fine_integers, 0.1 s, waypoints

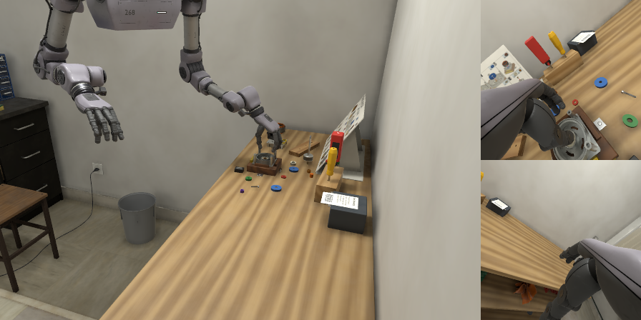R 322 -291 287, 35 -8 -93, 93 13 34, 96, tips 15 -12 123, 26 105 124, 5 106 125, -16 106 122, -40 102 103. L 364 348 107, 1 -2 -100, -92 -39 0, 43, tips 15 -18 125, 23 -76 125, 5 -76 125, -11 -40 65, -27 -38 58. Base. Camera 1273 -666 658, -66 63 -41, 68 73 3
32232,-29102,28679,18690,21030,2535,9600,1501,-1204,12307,2592,10542,12444,500,10633,12532,-1610,10618,12174,-3972,10202,10318,36446,34798,10741,26058,-17278,307,4339,1505,-1778,12459,2312,-7622,12548,500,-7612,12543,-1132,-3999,6513,-2709,-3770,5835,0,0,0

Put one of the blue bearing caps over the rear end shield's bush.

32255,-29121,28693,18720,21017,2643,9600,1499,-1201,12307,2592,10539,12445,500,10631,12533,-1610,10615,12175,-3972,10200,10320,40621,32115,11515,25050,-18764,166,4806,1507,-1491,12456,2332,-7873,12542,500,-7863,12537,-1141,-4028,6578,-2726,-3768,5845,-11,13,-6
